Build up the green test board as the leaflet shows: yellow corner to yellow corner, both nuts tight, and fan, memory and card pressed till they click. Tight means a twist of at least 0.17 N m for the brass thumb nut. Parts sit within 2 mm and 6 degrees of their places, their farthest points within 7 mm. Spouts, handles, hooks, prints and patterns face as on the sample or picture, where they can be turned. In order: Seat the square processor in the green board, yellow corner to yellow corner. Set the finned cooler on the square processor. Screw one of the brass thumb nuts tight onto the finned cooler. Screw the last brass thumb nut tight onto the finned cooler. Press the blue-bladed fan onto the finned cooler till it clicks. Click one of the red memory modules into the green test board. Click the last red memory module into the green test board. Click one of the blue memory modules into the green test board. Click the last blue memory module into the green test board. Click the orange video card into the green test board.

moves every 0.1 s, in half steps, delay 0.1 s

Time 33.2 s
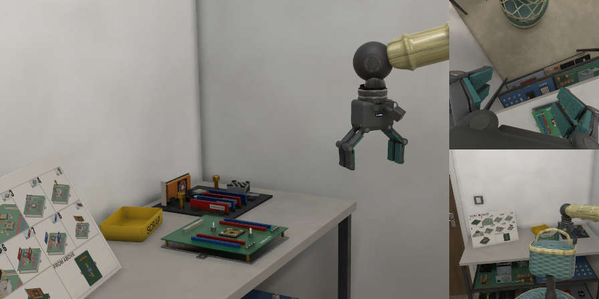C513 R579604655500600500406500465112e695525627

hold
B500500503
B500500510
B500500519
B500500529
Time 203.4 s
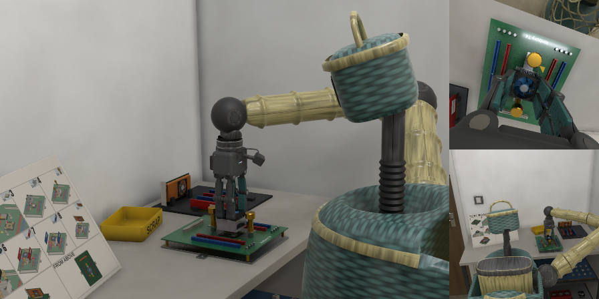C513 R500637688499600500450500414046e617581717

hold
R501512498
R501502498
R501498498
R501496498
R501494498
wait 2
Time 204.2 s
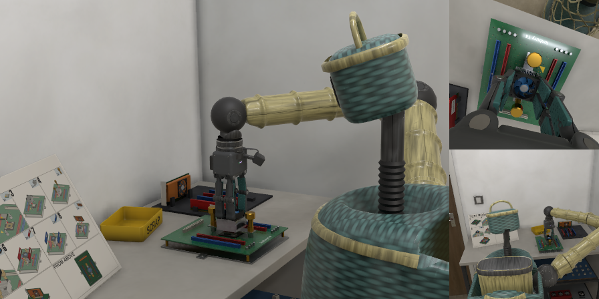C513 R500637688499600500450500414046e617581717

R501496498498500499513
R501498498
hold
hold
hold
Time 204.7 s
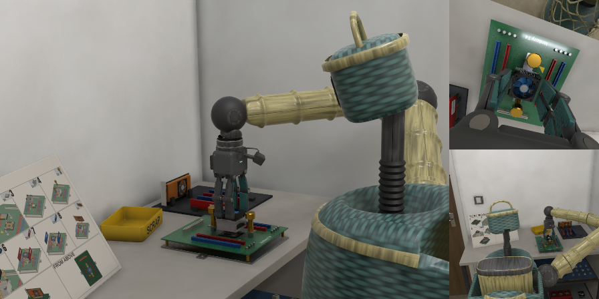C513 R501637688500600499450499414059e618581717

hold
hold
R499480502
R496456509500500500460e498490495
R490442531e495490496
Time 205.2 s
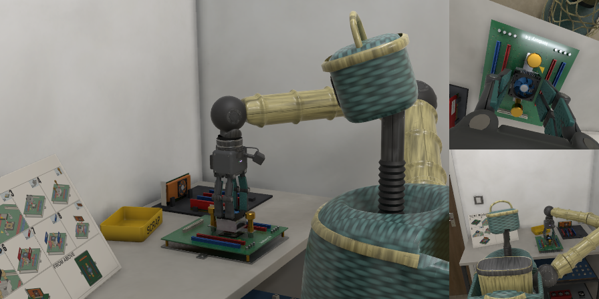C513 R500635688500600499450499414059e618581717

R484444555e493490496
R478460581e489494499
R474480599e483502503
R471494608e479506507
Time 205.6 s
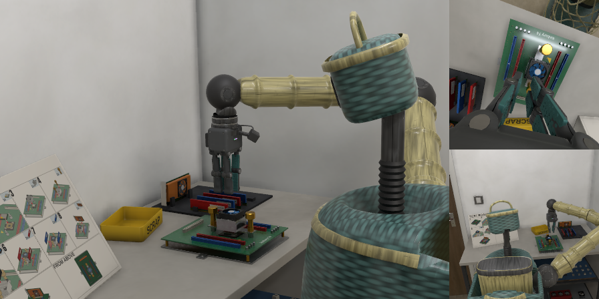C513 R497624700500600499450499414019e616579716

R470500612e474506507
R472502613e470504507
R471506610504502500500e468506507
R473518600
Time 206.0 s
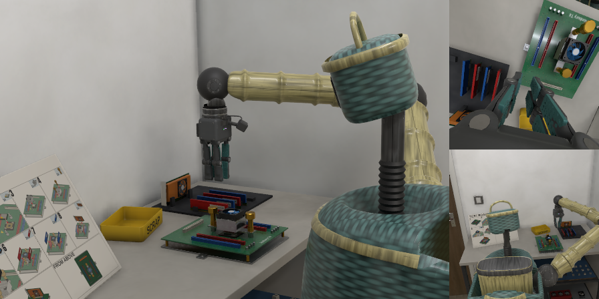C513 R491623724500600498450498414019e610580717

R478534587
R484556565502500501500
R488572543e489528514
R494568522e496528513
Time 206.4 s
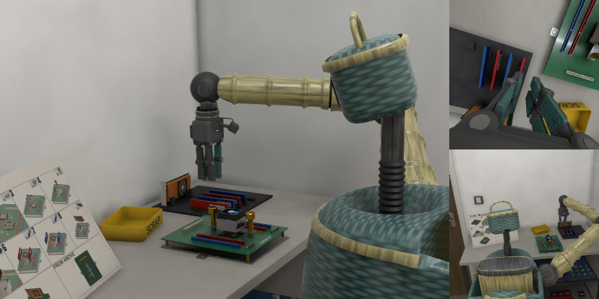C513 R486630743500600499449499414019e604582719

R496550507e501520507
R499526497
R499510497
hold
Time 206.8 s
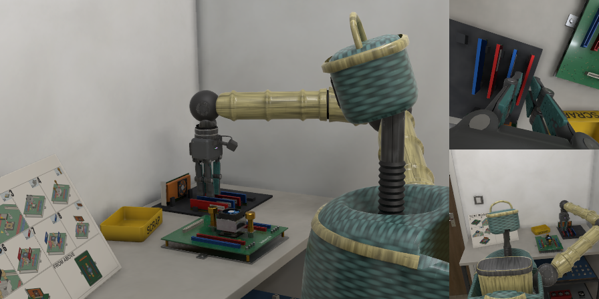C513 R485641746500600499449499414019e603587721

R501500498
hold
hold
R501514498
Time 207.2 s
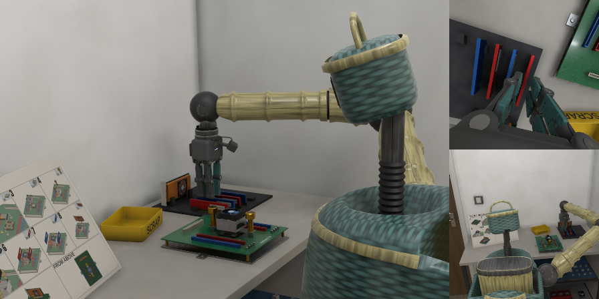C513 R485642746499600500449499414019e603587721

R501528498
R500534500
R500530500
R501520498
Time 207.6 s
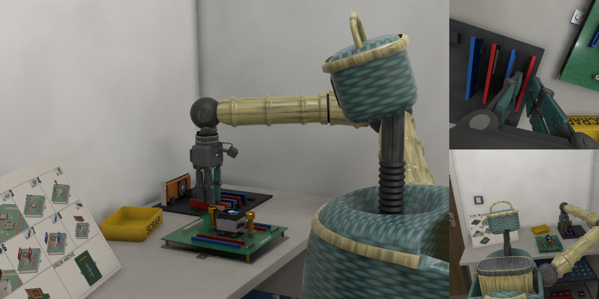C513 R485647746500600500449499414019e603588722

R501508498
hold
hold
R498498499500500500481
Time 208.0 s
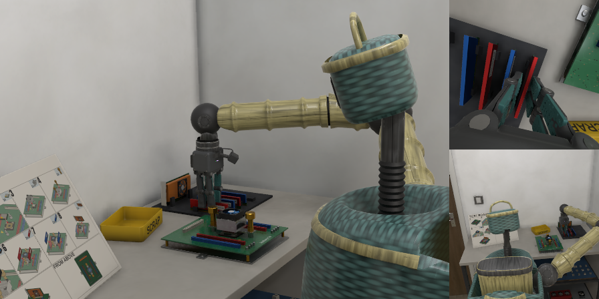C513 R486650746500600500449499414019e604589722

hold
hold
hold
hold
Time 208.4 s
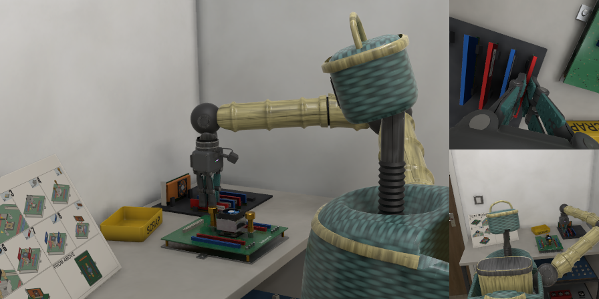C513 R485650746500600500449499414006e603589722

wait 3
R499480497
R499462497e501492498
R501452498e499490497
R500448500500496500500e498486495
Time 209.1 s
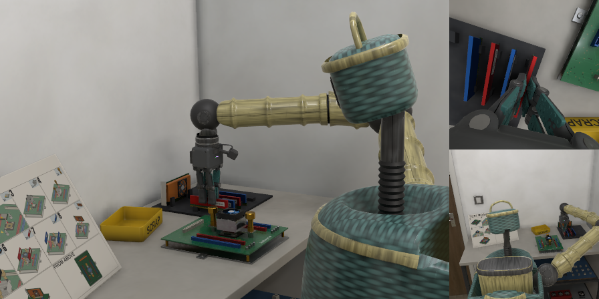C513 R485645746499600500449499414005e603588722

R498426499500476500500e495478491
R501406494501454498500e492474489
R502404477501438498500e496476489
R503414457500428500500e503480490
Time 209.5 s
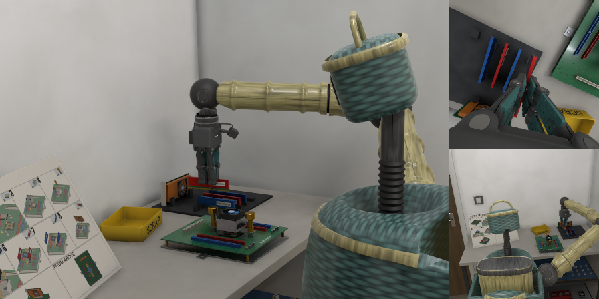C513 R486630746499600499465499406005e603584720

R505440440500426500500e508486493
R508462428500426500500e511494496
R508482424500426500500e513502500
R508494424500426500500e513506502
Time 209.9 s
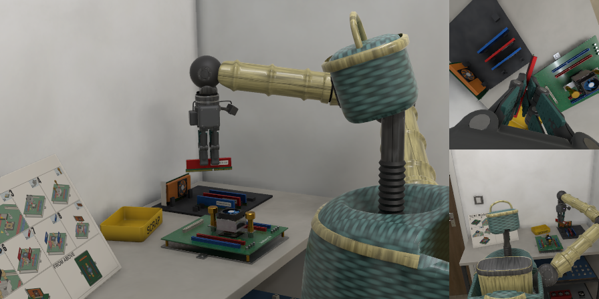C513 R487616734499600500521500402005e605581718

R507498426498426499500e510508503
R506500427498426499500e505508503
R506502427498426499500e503508504
R508500428498426499500e503508504
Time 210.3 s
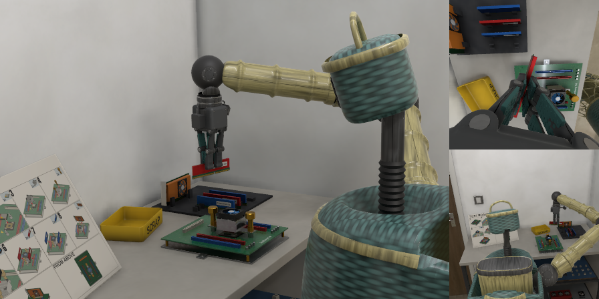C513 R489615718499600500570501429005e607582719

R507500430500426500500e501506503
R506500429500426500500e499504502
R506500427498426499500e495502502
R507500426498426499500e492504503
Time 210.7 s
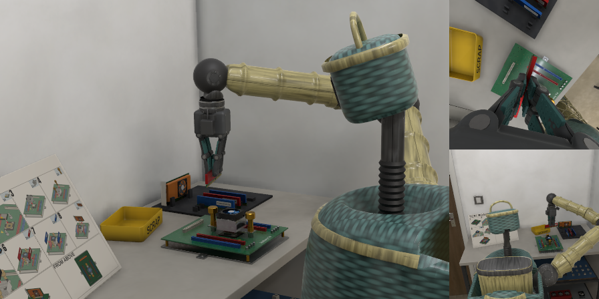C513 R490615702499600501597501478005e607583719

R508506424498426499500
R508514424498426499500
R507532430500426500500
R506554438500426500500e489526513
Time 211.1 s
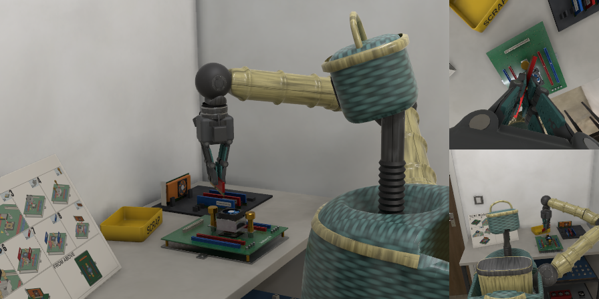C513 R492617686500600500594500534005e605583719

R505578458498428499500
R502592479498434499500
R501578489498450499500
R500552496499468502500
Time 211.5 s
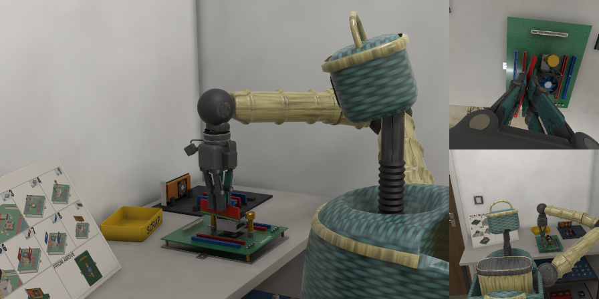C513 R493633676500600501563500578005e603590722

R501528498499486502500
R500510500500496500500
hold
hold
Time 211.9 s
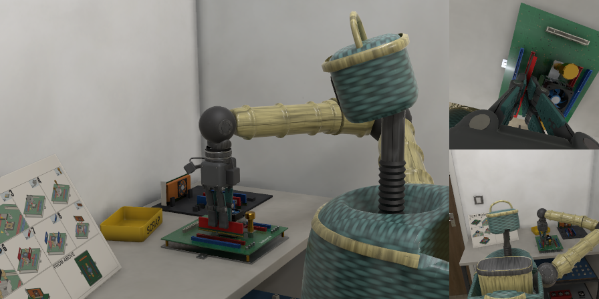C513 R493640676499600500550500586005e604593724

hold
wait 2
R500502500
R500506500
R500510500
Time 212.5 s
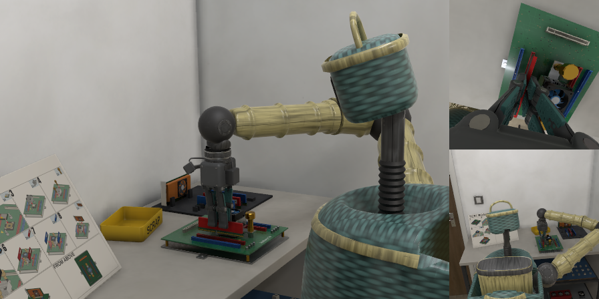C513 R493640676500600500551500586005e603593724

R500510500
R500510500e498512504
R499510497
R501510498
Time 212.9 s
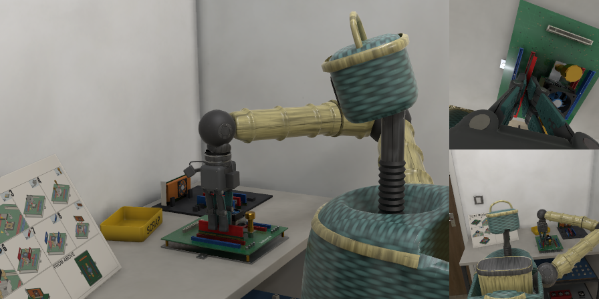C513 R493643676500600500550500586005e603595724

R501512498500500500500
R501516498
R501522498
R501526498
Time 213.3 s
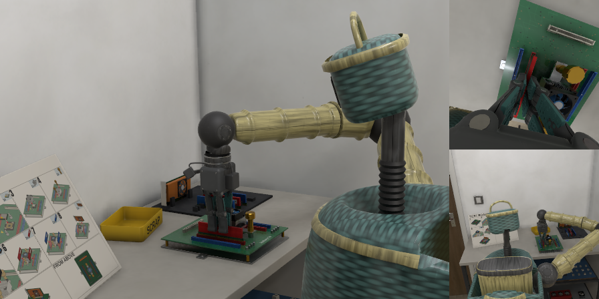C513 R493644676500600500551500586005e603595724

R501528498
R503524499
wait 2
R501512498
R501502498
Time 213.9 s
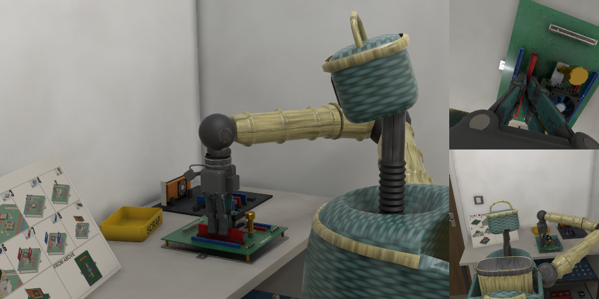C513 R493645676499600500551500586005e603596724

R501498498
R501494498
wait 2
R501496498498500499510
R501498498498500499509
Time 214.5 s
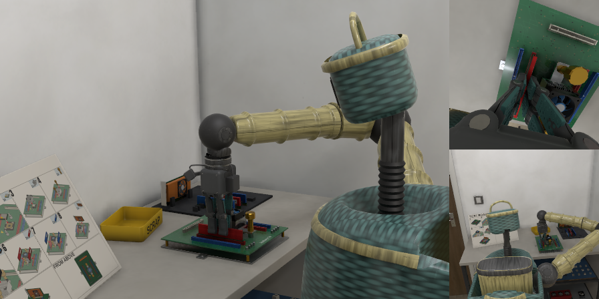C513 R493645676499600500551500586005e603596724

R501498498501500498500
R500500500
hold
hold
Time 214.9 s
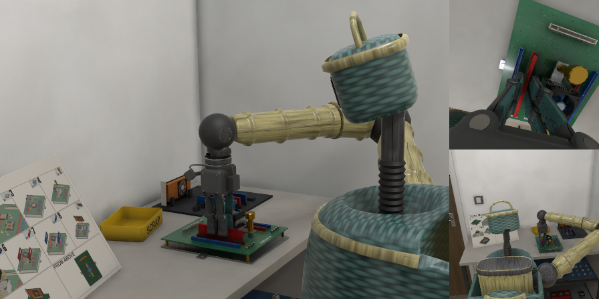C513 R493645676500600500550500586015e603595724

hold
hold
R498476499
R500446500500500500504
R500416504e500476491
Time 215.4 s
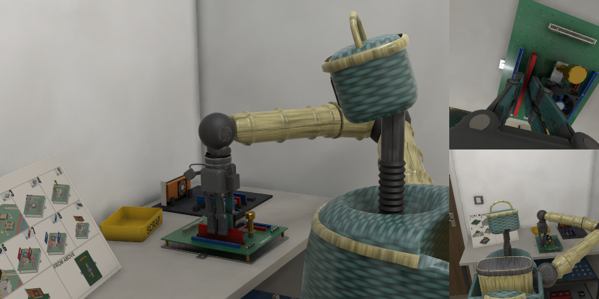C513 R493643676500600500551500586015e603594724

R498404517e500476491
R498426555e511490496
R500460591e521508502
R504486615e526522506
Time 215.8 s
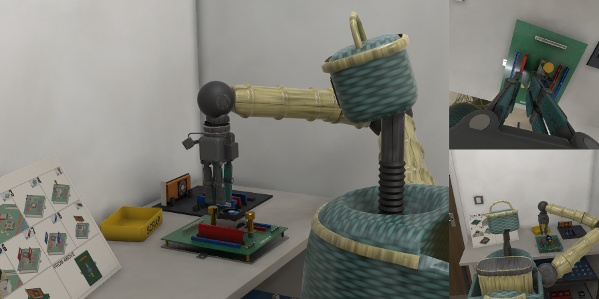C513 R493625682500600500550500586019e604590722

R502496623e523526507
R499500624
R499502624
R501502625
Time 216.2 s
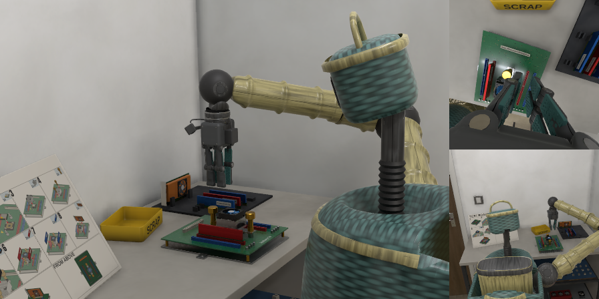C513 R494622708500600499550501586019e609595723

R500502627e500516504
R500502627e493514505
R501504625e487508505
R502508623e485506504
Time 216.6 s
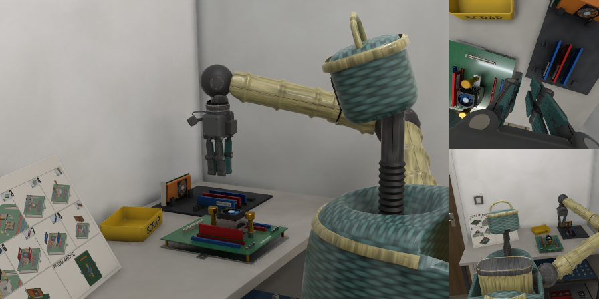C513 R494623736500600499550501586019e609598724

R500520614e480506504
R499554580e490518506
R500584540e505532509
R501580516
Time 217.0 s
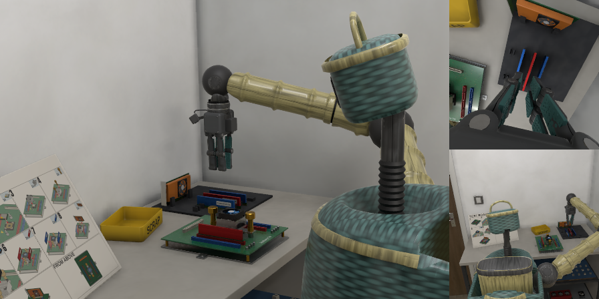C513 R494628759500600499551501586019e606600725

R501558503
R499528497
R499510497
hold
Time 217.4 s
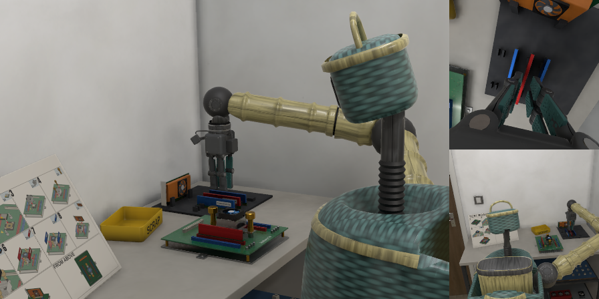C513 R494641761500600500550500586019e608604726

hold
hold
R498514499
R498530499
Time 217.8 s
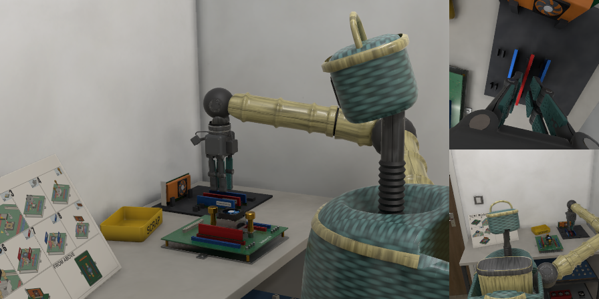C513 R494642761500600500551500586019e608604726

R500536500
R500530500
R499518497
R499508497
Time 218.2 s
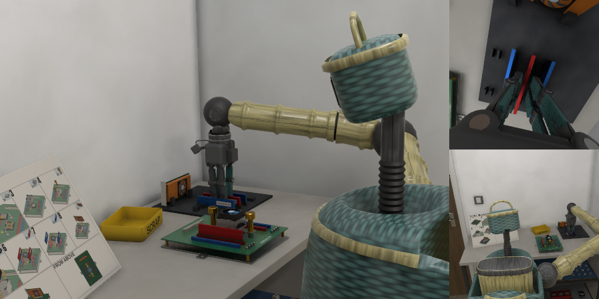C513 R494649761500600500551500586019e608606727

hold
hold
R500498500500500500481
hold
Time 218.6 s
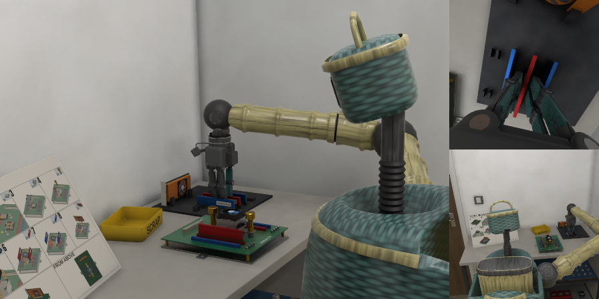C513 R494650761500600500551500586019e608607727

hold
hold
hold
hold
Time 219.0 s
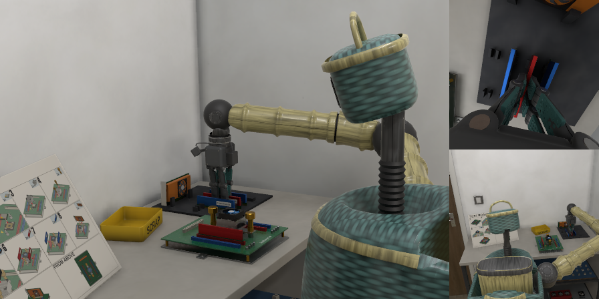C513 R494650761500600500551500586006e608607727

R499480497
R499460497e494492499
R499448497500502500500e492488498
R501448494500508500500e495486497
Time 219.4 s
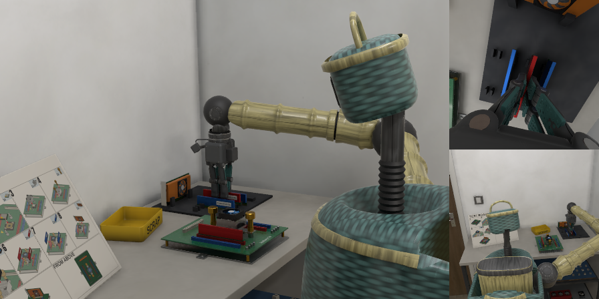C513 R494646761500600500551500586005e608606727

R505456471500530500500e506486496
R510468447500556500500e518490495
R513480437500570500500e522492495
R512488439498576499500e522494495
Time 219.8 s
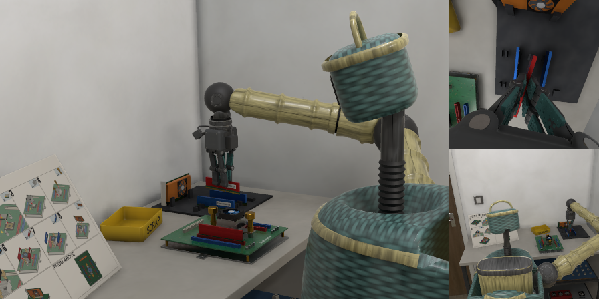C513 R495637755499600500569500572005e610603726

R512494444498578499500e520496496
R513496446498578499500e520498496
R512498448498578499500e518496495
R510496452500578500500e515496496
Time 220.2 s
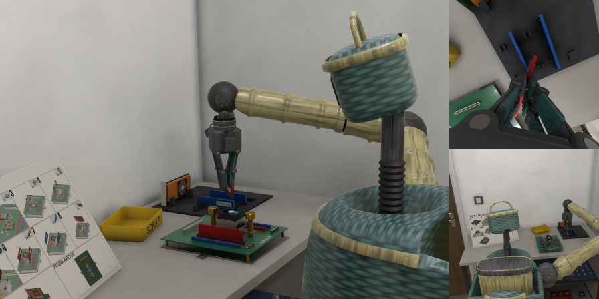C513 R498635743499600500598500522005e615602725

R509498453500578500500e515496496
R509498453498578499500e512496497
R509498453498580499500
R509500455500580500500
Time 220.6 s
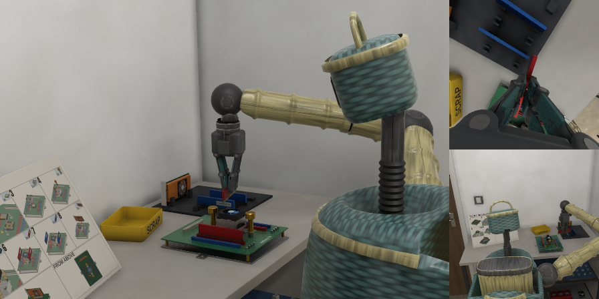C513 R500635733500600500593500463005e618601724

R509500453500578500500
R508498453497578501500e511498496
R508500453497578501500e510500498
R510502452498578499500e508496497
